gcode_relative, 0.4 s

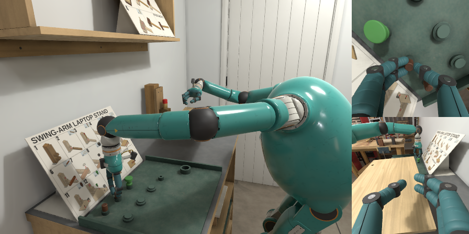R 548 -21 232, -19 95 -26, 98 19 0, 13, tips 0 -16 145, 12 15 146, -12 15 147. L 506 587 45, -1 0 -100, -87 50 1, 8, tips 0 13 145, 12 -11 147, -12 -12 146. Base. Camera -31 1049 510, 51 -81 -29, -85 -52 -3

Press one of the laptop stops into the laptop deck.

T1 G91 G1 X0.0 Y0.0 Z0.0 A0.0 B0.0 C0.0 S13.7
T2 G91 G1 X0.0 Y-0.1 Z3.7 A0.0 B0.0 C0.0 S0.0
T2 M100 (thumb) 0.0 -12.0 -8.2
T2 M100 (index) 0.0 9.7 -5.2
T2 M100 (middle) 0.0 9.7 -4.9
